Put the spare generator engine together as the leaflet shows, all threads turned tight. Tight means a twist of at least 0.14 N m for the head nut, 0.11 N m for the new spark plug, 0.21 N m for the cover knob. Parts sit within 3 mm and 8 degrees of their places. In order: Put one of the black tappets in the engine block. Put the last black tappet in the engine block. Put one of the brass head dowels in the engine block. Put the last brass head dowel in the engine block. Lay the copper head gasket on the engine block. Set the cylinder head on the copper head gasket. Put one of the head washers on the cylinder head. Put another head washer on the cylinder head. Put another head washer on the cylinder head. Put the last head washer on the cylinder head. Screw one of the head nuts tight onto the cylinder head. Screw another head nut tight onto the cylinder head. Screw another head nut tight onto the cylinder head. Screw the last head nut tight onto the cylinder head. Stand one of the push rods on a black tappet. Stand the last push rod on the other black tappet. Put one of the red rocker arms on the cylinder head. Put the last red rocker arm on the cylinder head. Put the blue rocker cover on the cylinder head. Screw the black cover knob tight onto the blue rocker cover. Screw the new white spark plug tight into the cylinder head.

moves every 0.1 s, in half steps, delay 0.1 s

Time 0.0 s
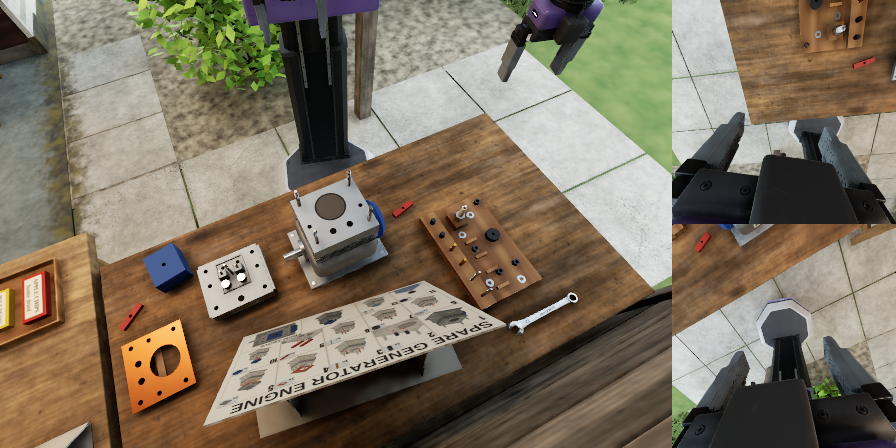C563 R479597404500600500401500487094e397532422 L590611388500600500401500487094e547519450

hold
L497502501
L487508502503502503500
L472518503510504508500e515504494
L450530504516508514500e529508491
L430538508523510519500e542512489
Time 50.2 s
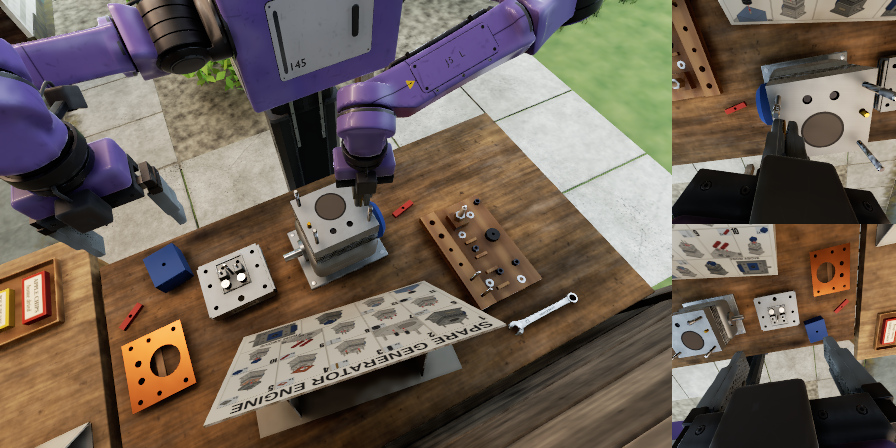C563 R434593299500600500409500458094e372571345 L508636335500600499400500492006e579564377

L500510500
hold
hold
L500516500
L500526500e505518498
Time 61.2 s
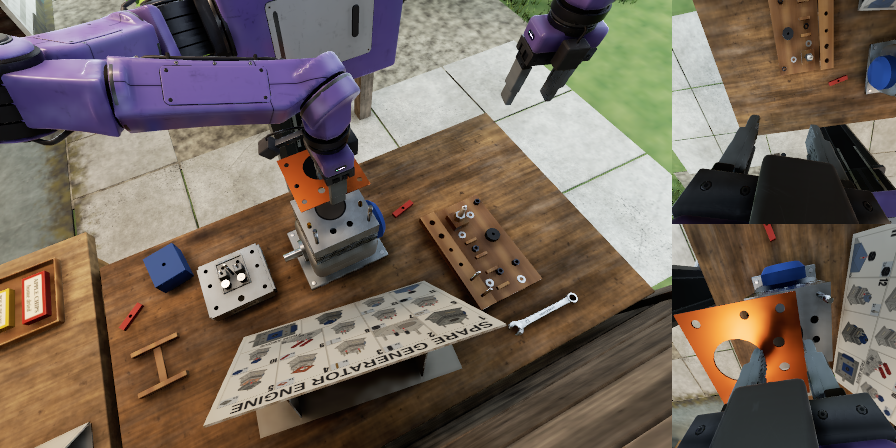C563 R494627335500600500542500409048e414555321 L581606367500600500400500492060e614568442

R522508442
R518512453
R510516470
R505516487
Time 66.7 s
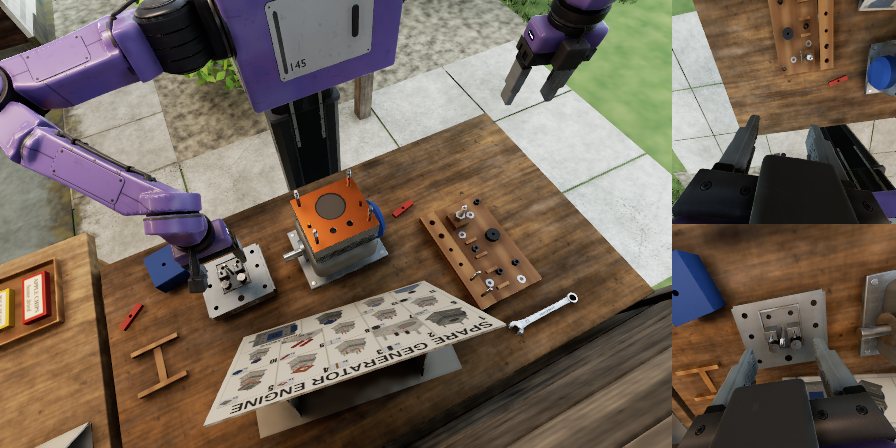C563 R436659311500600500591500541072e366586353 L581606367500600500400500492060e614568442

R498548499
R500546500
R500546500
R500544500
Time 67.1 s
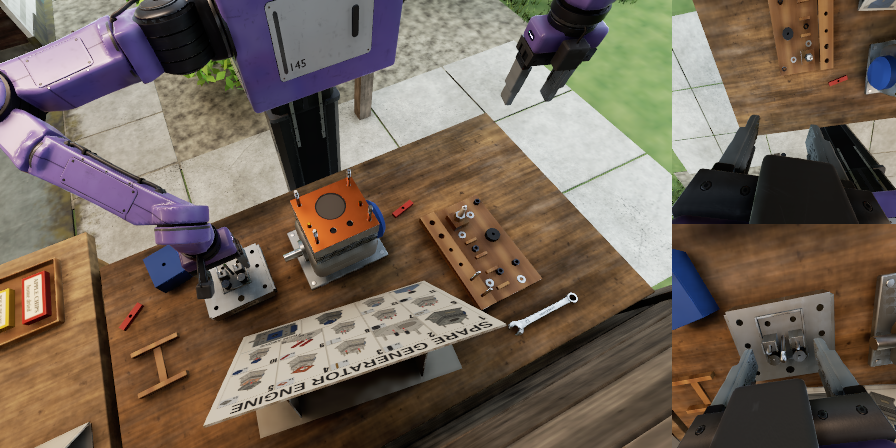C563 R436668311500600500591500541072e367586351 L581606367500600500400500492060e614568442

R500540500
R500528500
hold
hold
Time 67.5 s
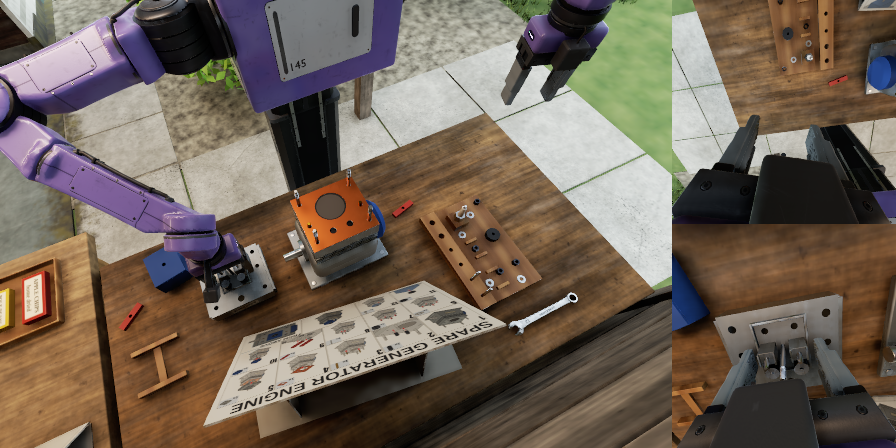C563 R436674311500600500591500542072e368586348 L581606367500600500400500492060e614568442

hold
R500500500500500500460
R500500500500500500460
R500500500500500500460
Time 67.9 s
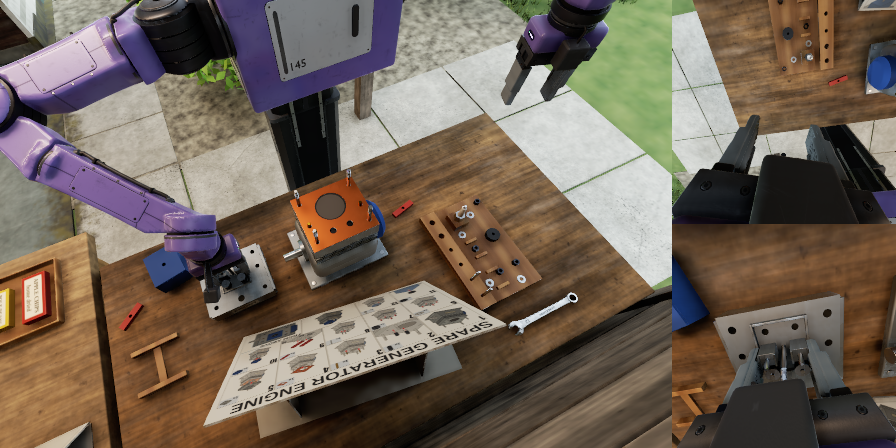C563 R436674311500600500591500541055e368586348 L581606367500600500400500492060e614568442

R500500500500500500490
R500500500500500500490
R500500500500500500490
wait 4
R500492500
R500482500500502500500
R500468500500516500500
R502452501500530500500
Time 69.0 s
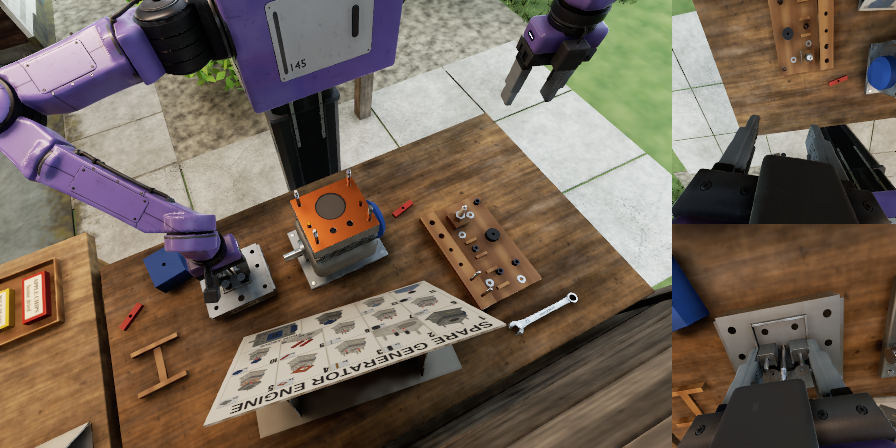C563 R436674311500600500591500541056e368586349 L581606367500600500400500492060e614568442

R504444501498540499500
R503434503498544499500
R504434501498546499500
R504436501498546499500
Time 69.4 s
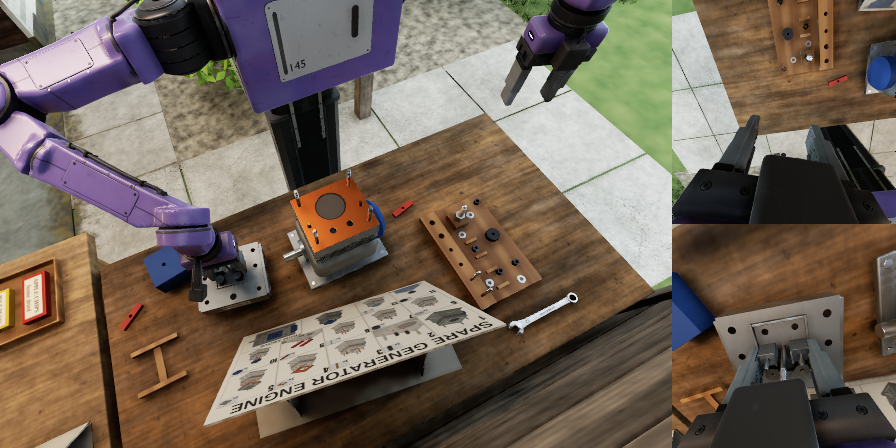C563 R436667311500600501598500522056e367586351 L581606367500600500400500492060e614568442

R506442500498546499500
R506444502498546499500
R508444503498546499500
R508444503498546499500
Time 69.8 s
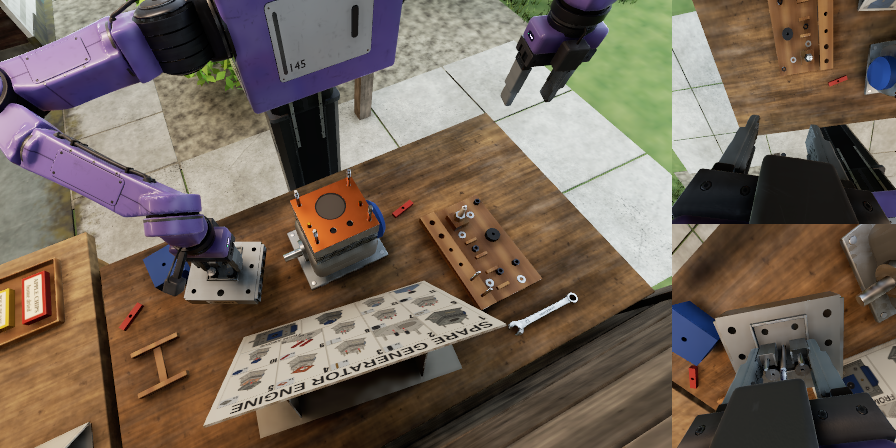C563 R436658311500600501600500495056e366586353 L581606367500600500400500492060e614568442

R508444503498546499500
R508442501498546499500
R509442503498546499500
R511444504498546499500
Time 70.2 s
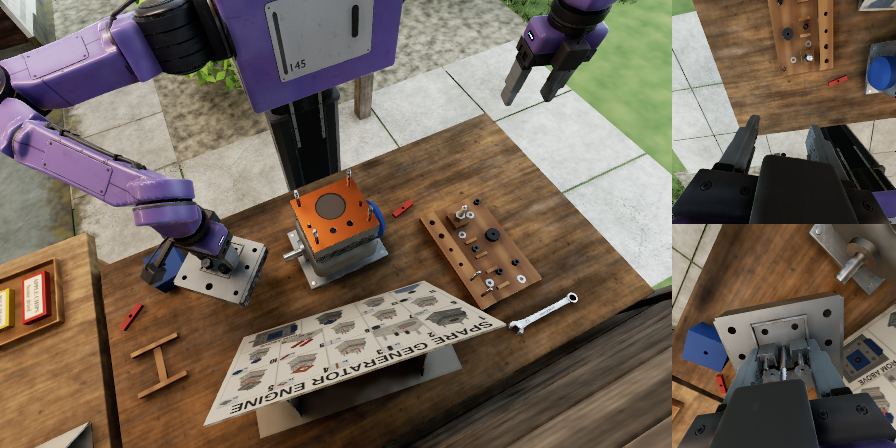C563 R437649312500600501595500468056e365586354 L581606367500600500400500492060e614568442

R511444504498546499500
R513444505500546500500
R513444505500546500500
R515444505497546501500
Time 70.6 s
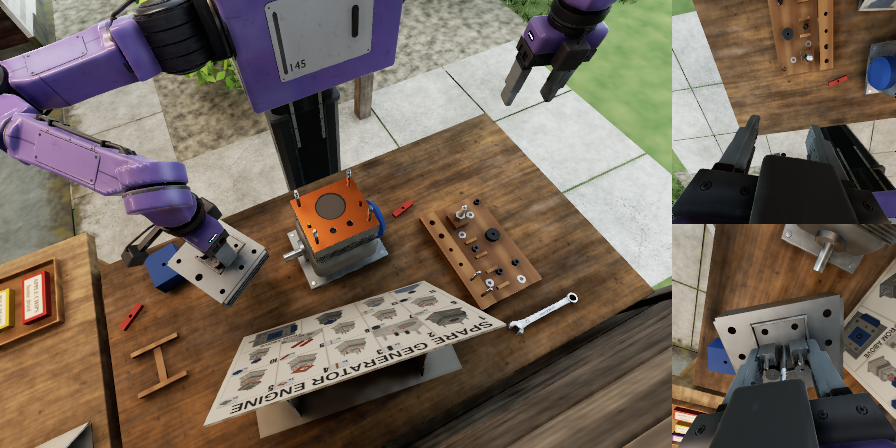C563 R439641312500600501582500443056e366585353 L581606367500600500400500492060e614568442

R517446506497546501500
R519446506497546501500
R519446506498546499500
R521446507498546499500
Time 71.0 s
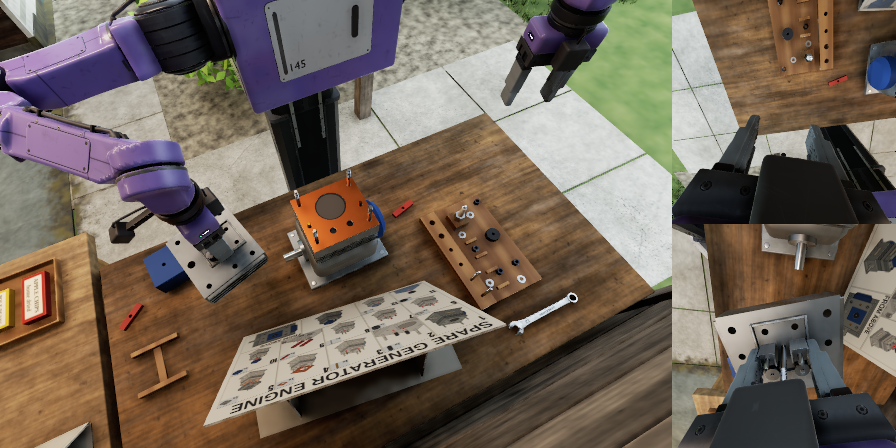C563 R441633313500600500563500423056e367583351 L581606367500600500400500492060e614568442

R523448508498546499500
R525448508500546500500
R526450509500546500500
R526450509500546500500
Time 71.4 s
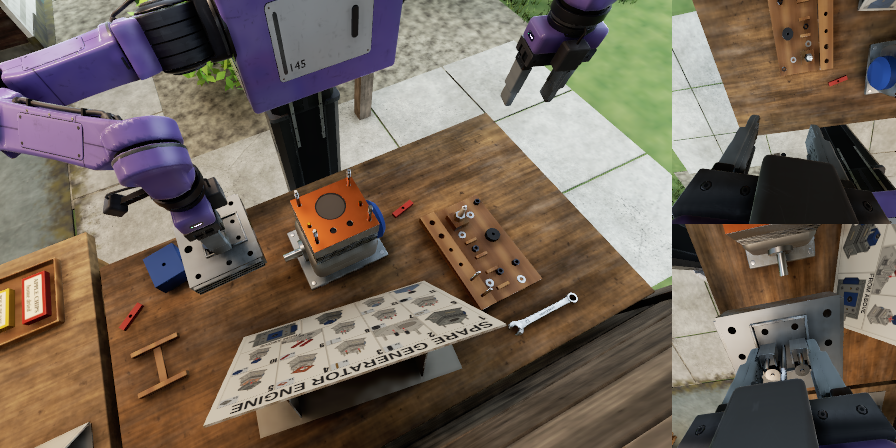C563 R445626314500600500540500408056e369581348 L581606367500600500400500492060e614568442

R528454510498546499500
R530456510498546499500
R534458512498546499500
R536460512499546502500
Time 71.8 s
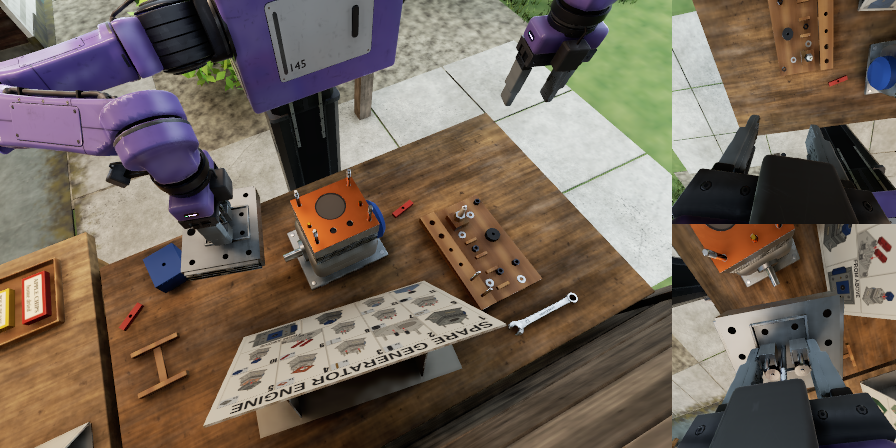C563 R449619315501600500513500401056e371578344 L581606367500600500400500492060e614568442

R538462513499546502500e528478467
R539464516499546502500
R541468516500546500500
R541472516500546500500
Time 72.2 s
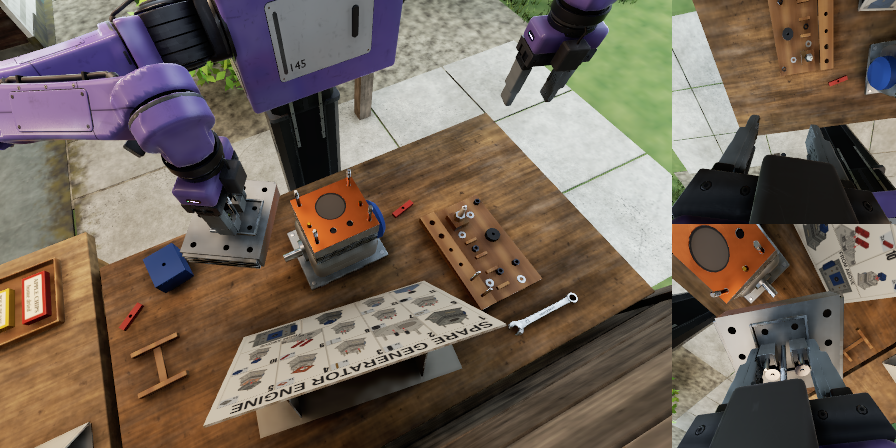C563 R456614317500600500485500401056e376574339 L581606367500600500400500492060e614568442

R543476517500546500500
R545480517500546500500
R545484516500546500500
R545486516500544500500
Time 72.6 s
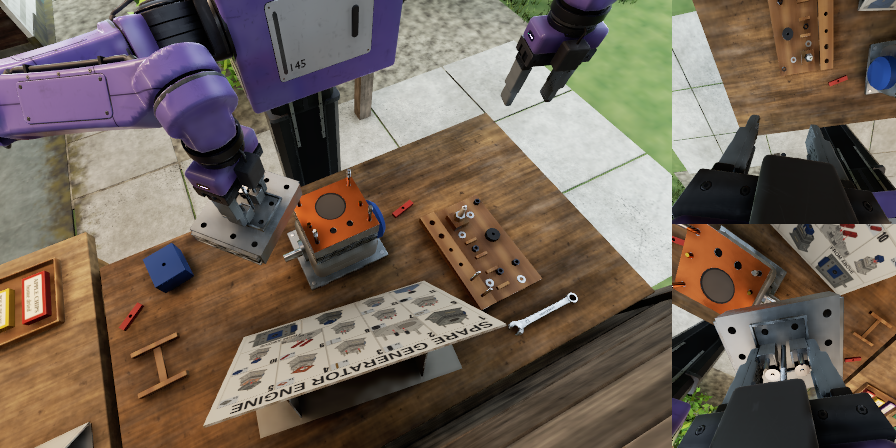C563 R463611320500600500459500409056e381569334 L581606367500600500400500492060e614568442

R545490517500544500500
R545494517500546500500
R545500517500546500500
R545504517499546502500e542480476
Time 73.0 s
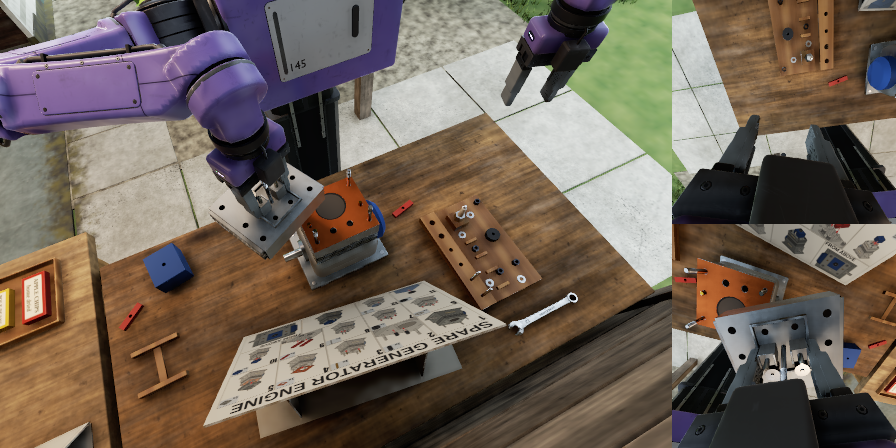C563 R471610322501600500436500423056e387564330 L581606367500600500400500492060e614568442

R543508517499546502500e541482478
R539512516500546500500e540484482
R533516514500542500500
R524516510500536500500
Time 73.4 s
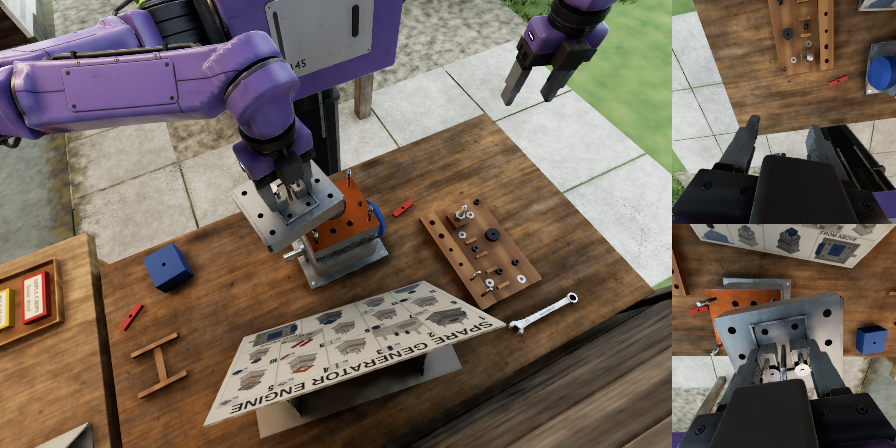C563 R478613324500600500417500444056e394561327 L581606367500600500400500492060e614568442

R513510506500522500500
R505502504
hold
hold
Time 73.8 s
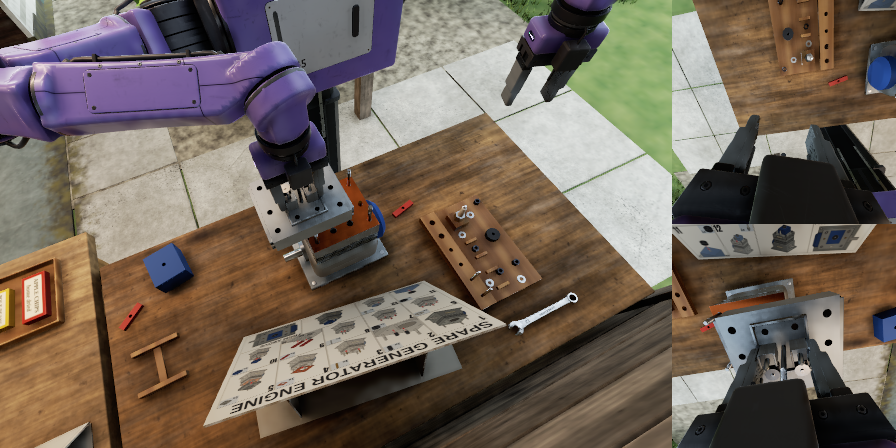C563 R481616325500600499409500458056e397560325 L581606367500600500400500492060e614568442

R499492502502500501500
hold
hold
hold
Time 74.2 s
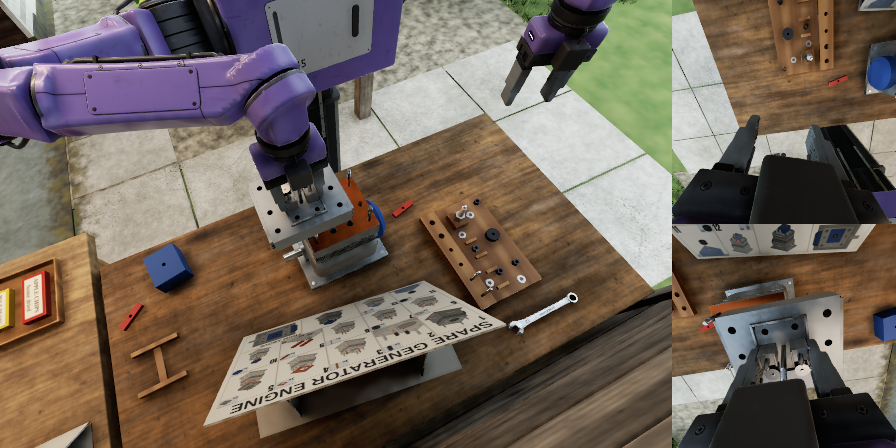C563 R481617325500600500409500458056e397560325 L581606367500600500400500492060e614568442

hold
hold
R499490504
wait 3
R520492511
R540492520
R559494526
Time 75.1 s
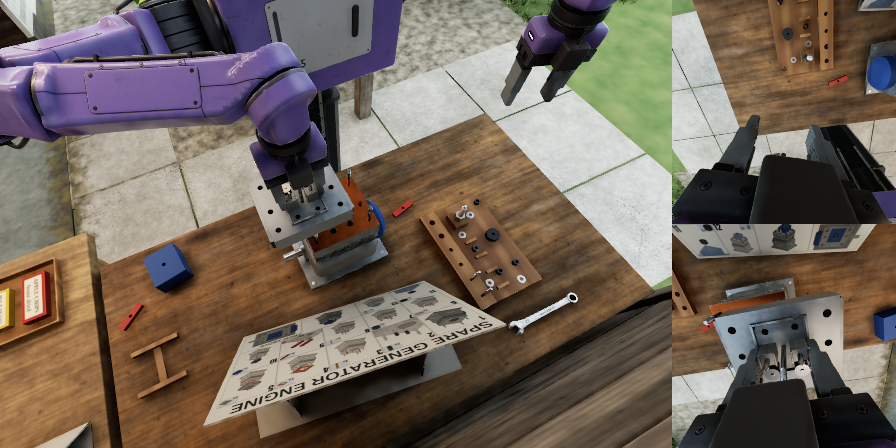C563 R482616326500600500409500458056e398559325 L581606367500600500400500492060e614568442

R564494528e568480481
R559500525
R546506520
R528510512
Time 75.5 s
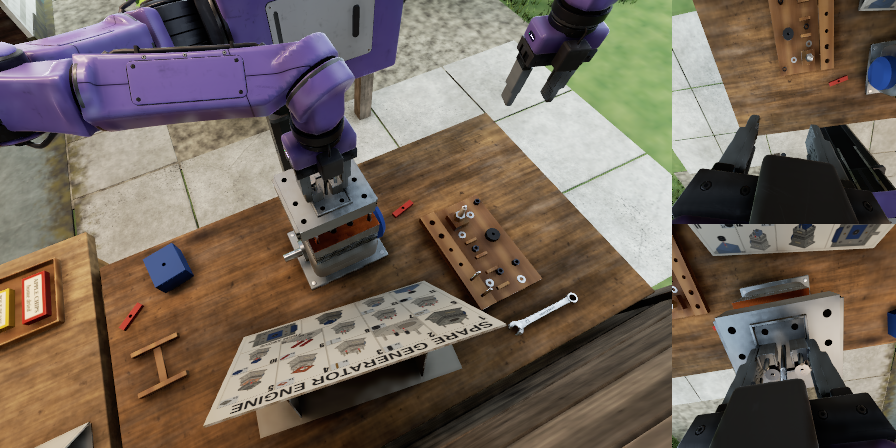C563 R493617330500600500409500458056e408556322 L581606367500600500400500492060e614568442

R511508506
R501504503
R499500504
hold
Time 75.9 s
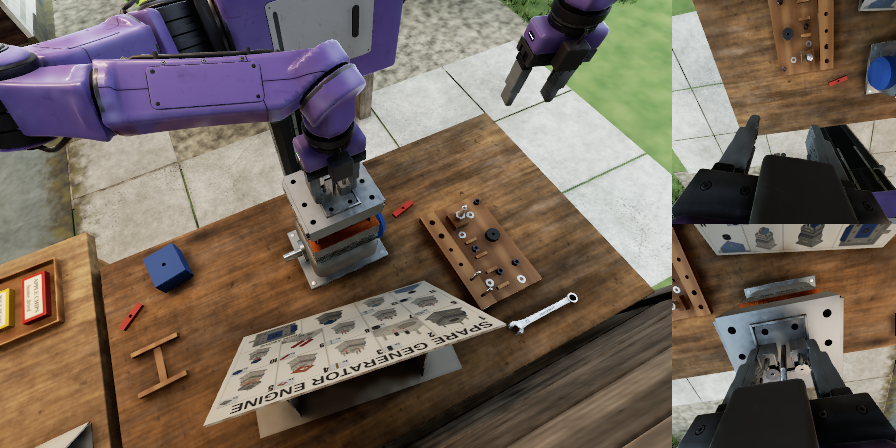C563 R495620331500600500409500458056e412556320 L581606367500600500400500492060e614568442

hold
R499492502
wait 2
R499508502
R499524502
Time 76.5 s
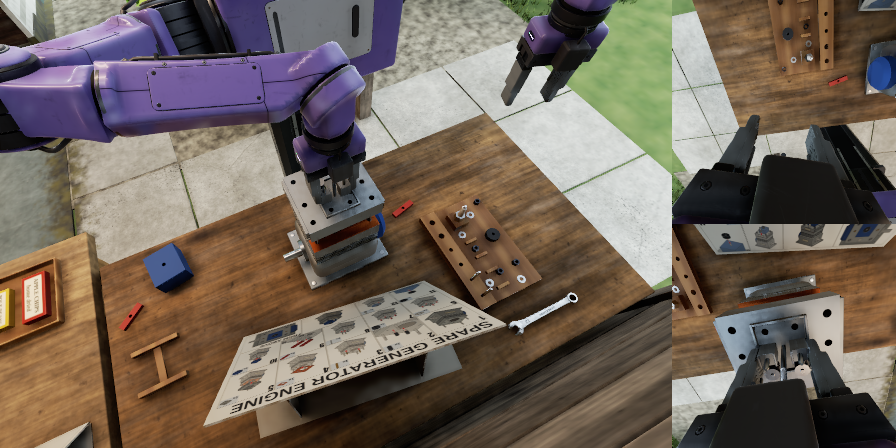C563 R495620331500600500409500458056e412557320 L581606367500600500400500492060e614568442

R499538502
R499538502e508526490
R499530502e505522491
R499520504e504514495
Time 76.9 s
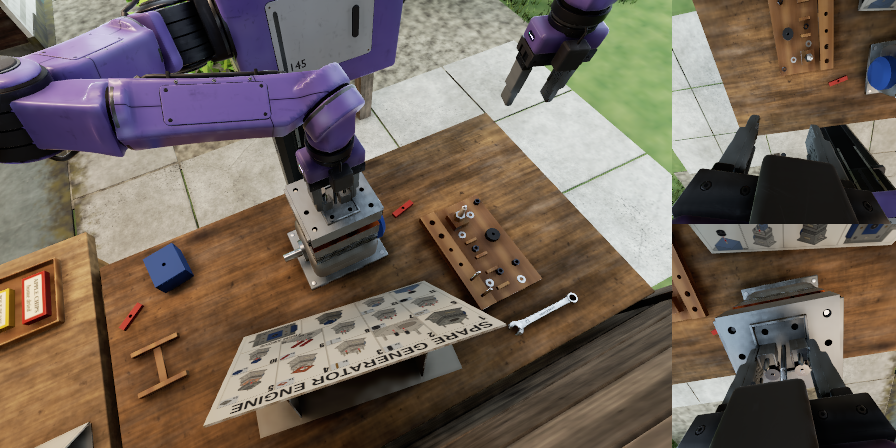C563 R495628331500600500409500458056e413559319 L581606367500600500400500492060e614568442

R499514504
R499510504
R499506502
R499498502
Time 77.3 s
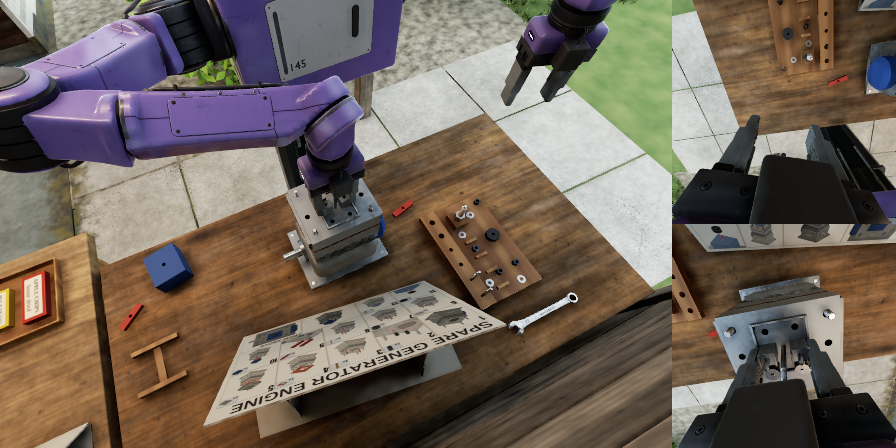C563 R495632331500600500409500458056e413562318 L581606367500600500400500492060e614568442

hold
hold
R499500502500500500513 L499520497498506499500
R499496502 L499542491498512499500
R499480502 L498574482500522500500
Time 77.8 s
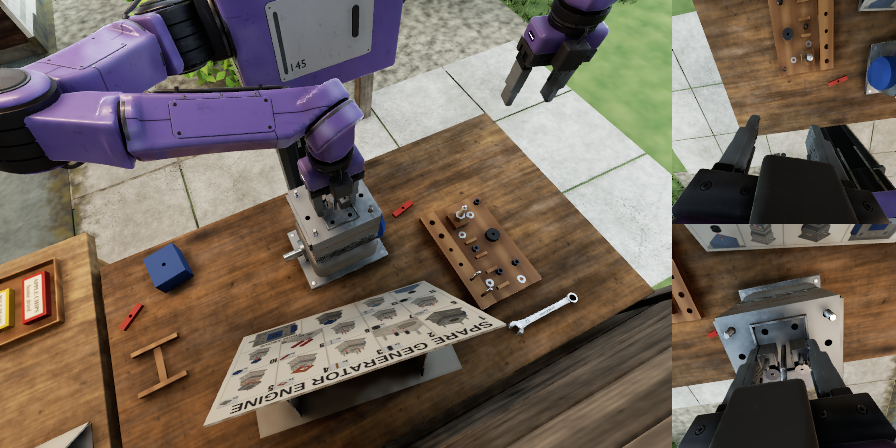C563 R495632331501600500409501458067e413562318 L581606367500600500400500493060e614568442

R500460500 L498596476500528500500
R500434500e494470513 L497614472500532500500
R496416499e490466516 L497620472500534500468
R484418492 L496622473498536499500
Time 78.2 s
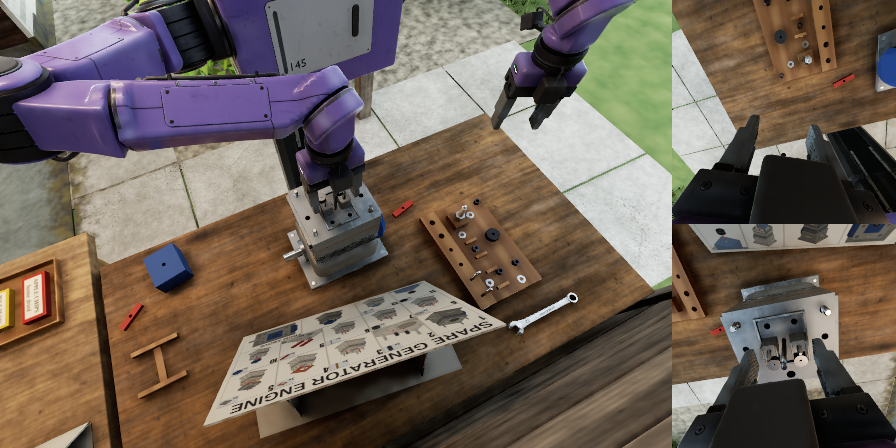C563 R495626331501600500409500458069e413559319 L580621363500600500400500507060e614572440

R467430485 L496622473497536501500e503540467
R441440469 L495624473497536501500e502544465
R418444457 L495624471500534500500e501546460
R402448447 L495624471498534499500
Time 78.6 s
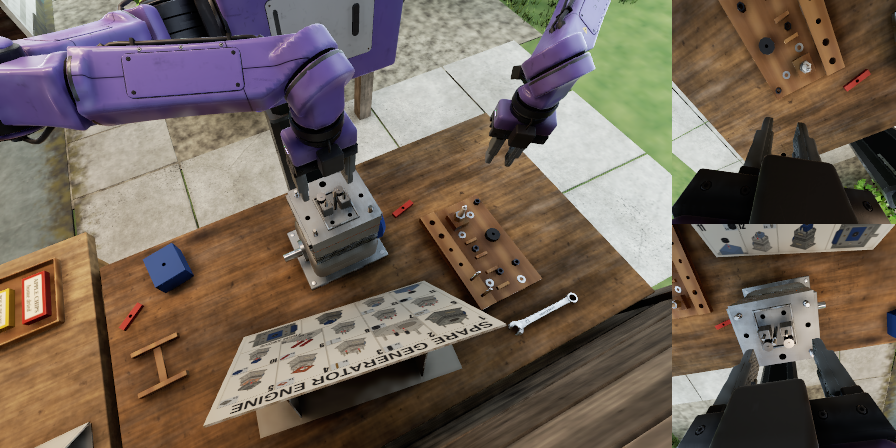C563 R491614329501600500409501458069e407555323 L580642359500600500404500527028e615578434

R394454445499502502492 L495622471498534499500
R390460443e410534545 L496618473498534499500
R389466443e417542545 L498610476498532499500
R387474442 L498590480498526499500
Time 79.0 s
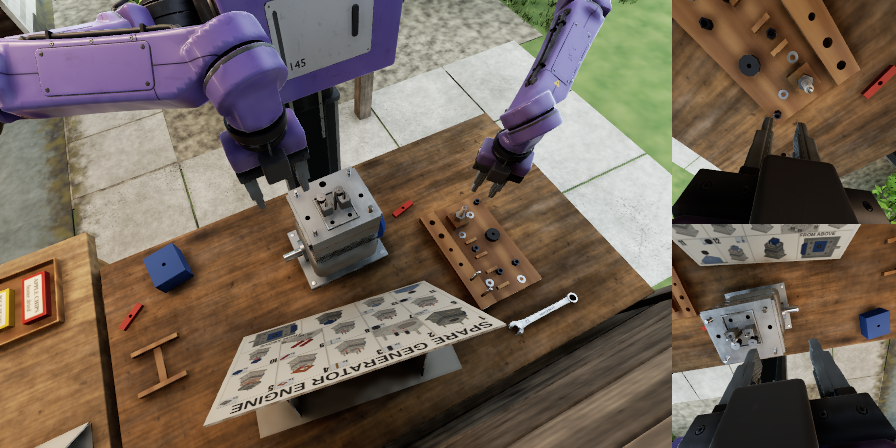C563 R474605320501600500409501459061e390558330 L579663354500600500411500546028e614585426

R385480440 L499568485498520499500
R383488439 L499540491498512499500
R383496439
R389504443
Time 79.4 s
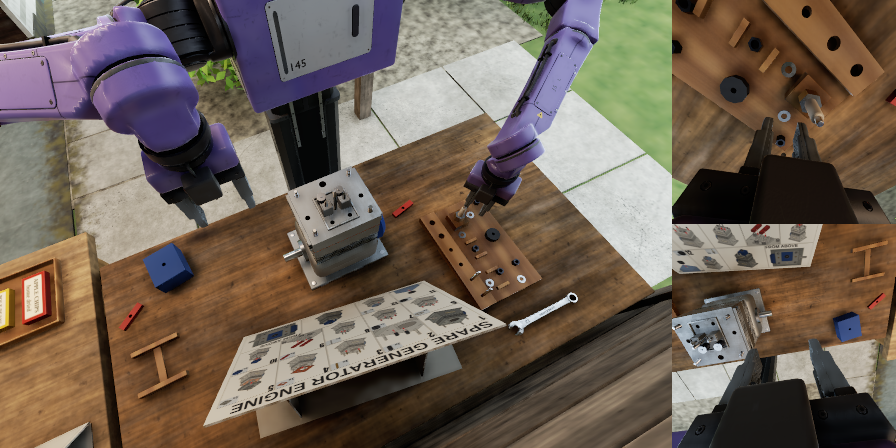C563 R455601310501600500409501459061e378567338 L579676351500600500418500557028e613590421

R396514445
R418522457
R441526469
R468522483
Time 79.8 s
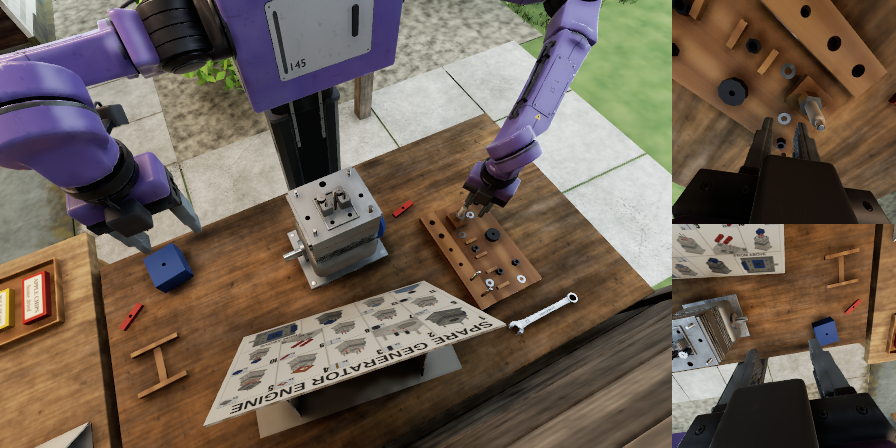C563 R437603301501600500409501459061e371575345 L579676351500600500418500558028e613591421

hold
hold
R500500500
hold
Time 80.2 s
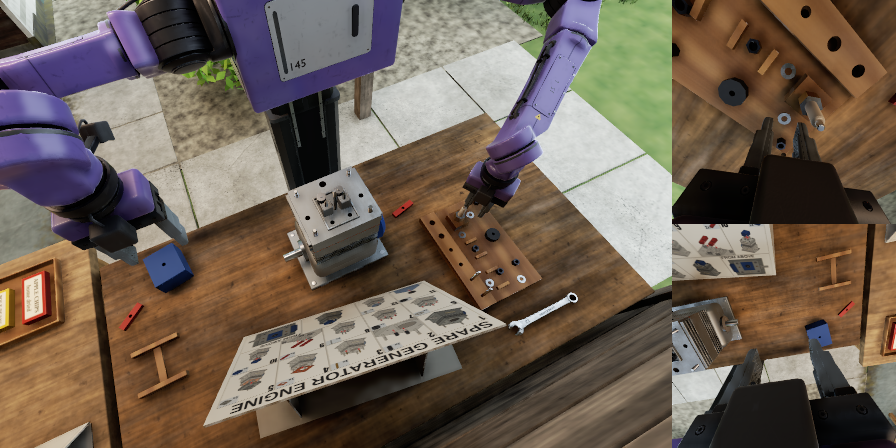C563 R433605299500600500409500459061e369577347 L579676351500600499418500558028e613591421

hold
hold
hold
R501500498
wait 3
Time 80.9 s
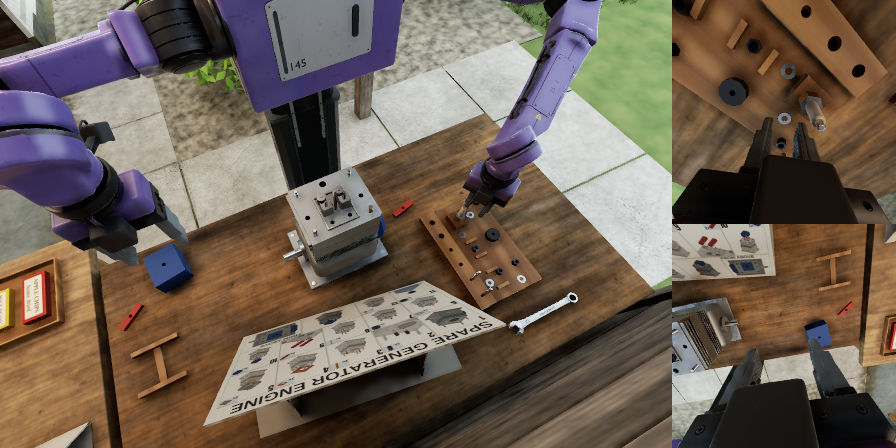C563 R433605299500600500409500459061e369577347 L579676351500600499418501558028e613591421

L500512500
L500524500
L499532502
L499530502
L501522503
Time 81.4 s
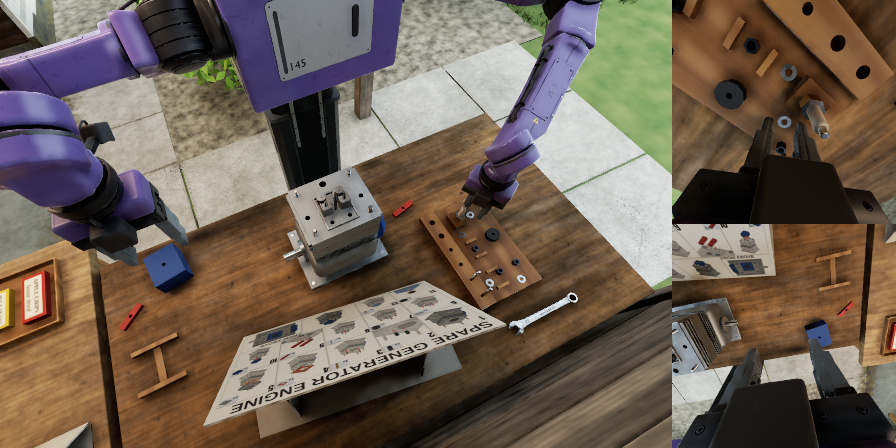C563 R433605299500600500409500459061e369577347 L579679351500600500418500558028e613592420

L502514501
hold
hold
hold
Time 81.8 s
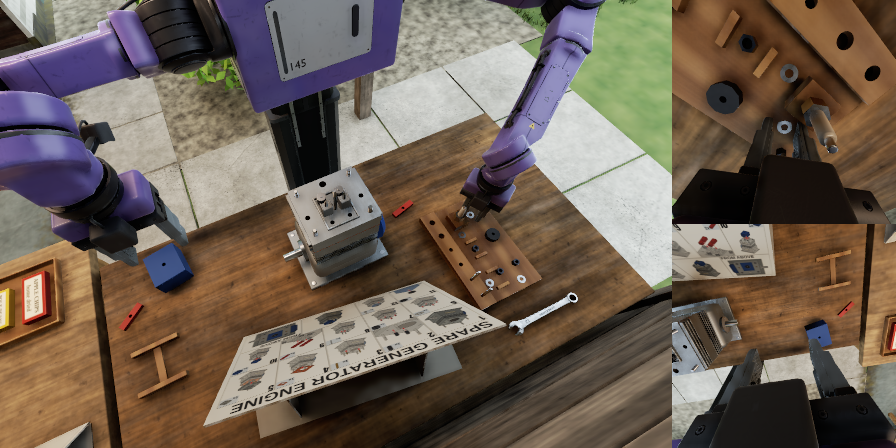C563 R433605299500600500409500459061e369577347 L579682351500600500418500558028e612593420

L498502499500500500497
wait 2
L498502499500500500497
hold
L500502500500500500497
hold
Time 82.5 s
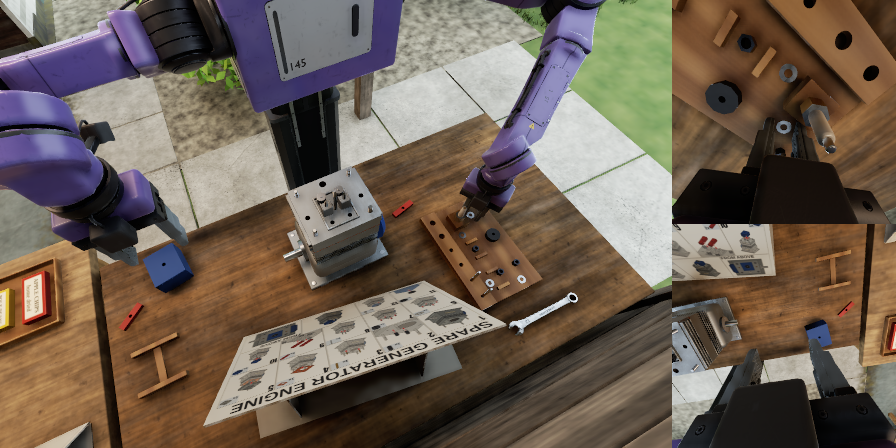C563 R433605299500600500409500459061e369577347 L579682351500600500418500558024e612593420

L500502500499500502497
hold
L500502500500500500497
hold
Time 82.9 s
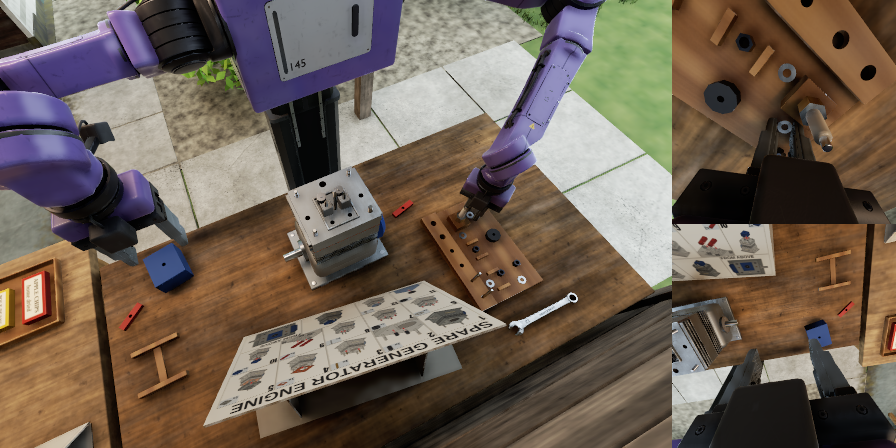C563 R433605299500600500409500459061e369577347 L579682351500600500418500558018e612593420

L500502500500500500497
hold
L500502500500500500497
L500502500500500500497
L500502500500500500497
hold
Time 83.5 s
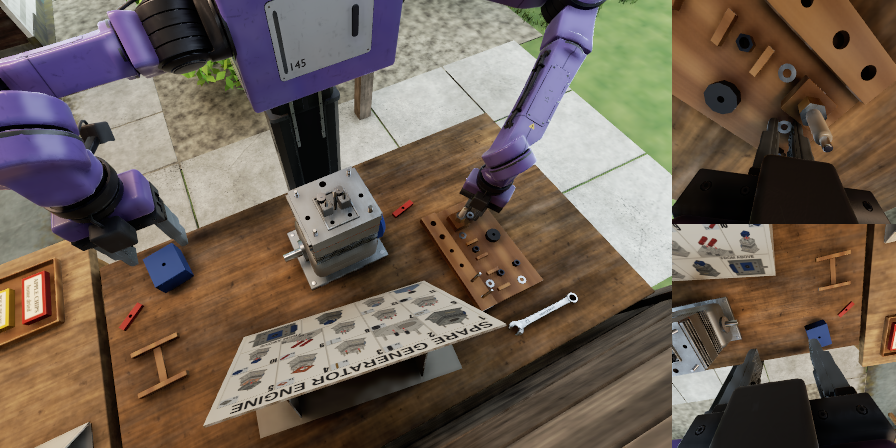C563 R433605299500600500409500459061e369577347 L579682351500600500418500558016e612593420

L500502500500500500497
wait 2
L500486500
L500470500e503494510
L500446500e505488516
L500432500500502500500e507476517
L498410495500506500500e506468513
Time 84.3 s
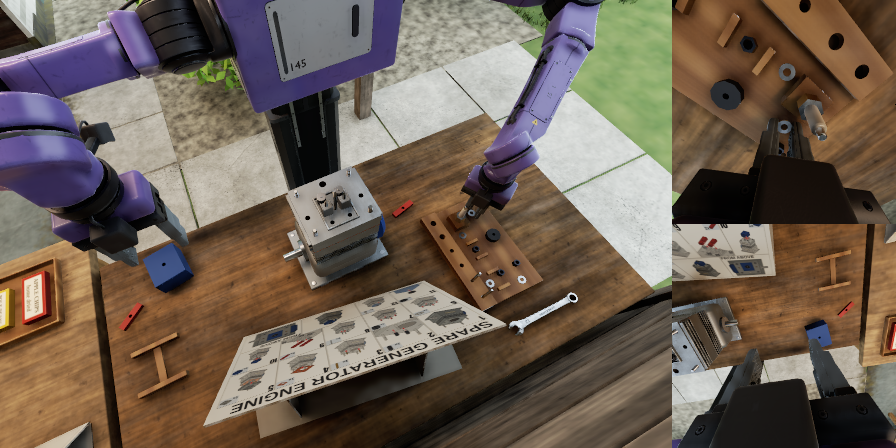C563 R433605299500600500409500459061e369577347 L579678351500600500418500558016e613592421

L491394489500510500500
L477380475500514500500
L462378462500516500500
L444384447502518501500e485456440
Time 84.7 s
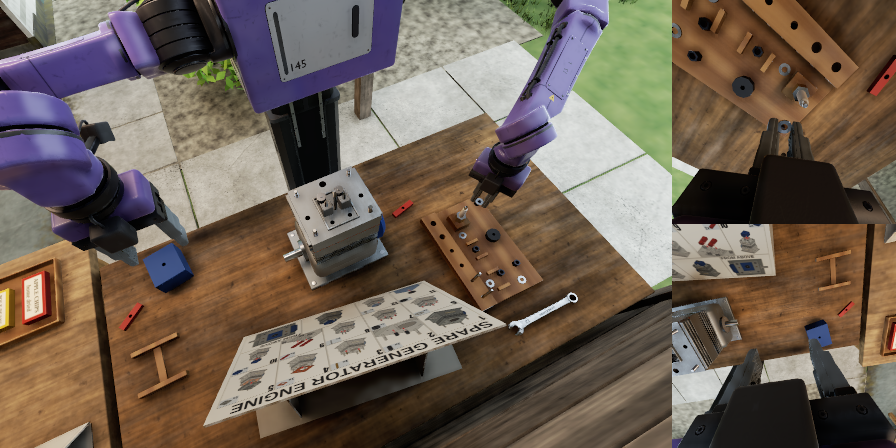C563 R433605299500600500409500459061e369578347 L577662349500600499421500562016e614585422

L431394436502518501500e474458421
L416410431502518501500e464462407
L406420430500518500500e457460405
L395430430500516500500e447462402
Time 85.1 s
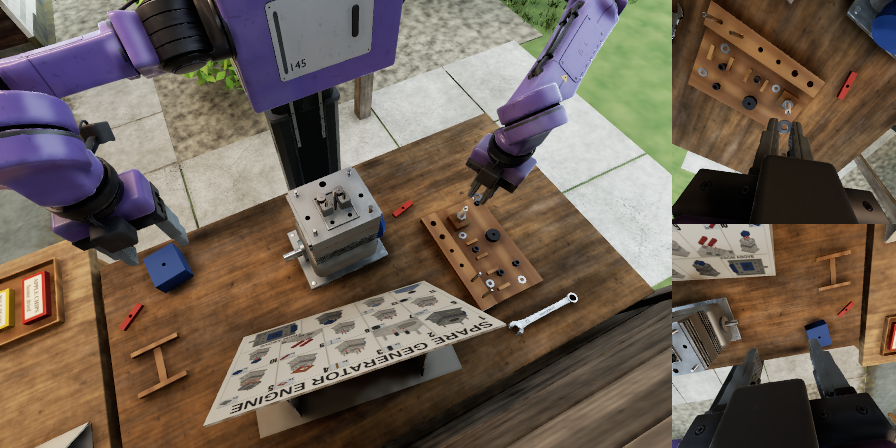C563 R433606299500600500409500459061e369578347 L567643340500600500428500570016e610578411

L387440434500516500500e437466400
L382450438500518500500e429470404
L377456441497518501500e425476411
L373462446497518501500e415476414
